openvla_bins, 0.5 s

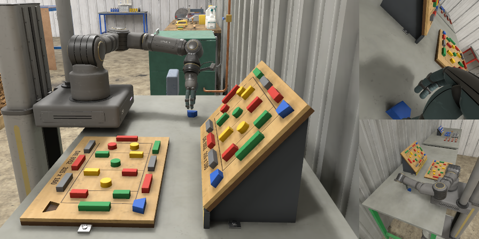R 47 -59 1271, 1 94 34, -23 33 -91, 44, tips 12 11 104, 18 67 105, 4 67 105. Base. Camera 433, -1 -94 -34

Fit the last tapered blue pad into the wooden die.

128 130 129 128 129 128 135 128 129 128 128 127 128 128 127 128 128 128 128
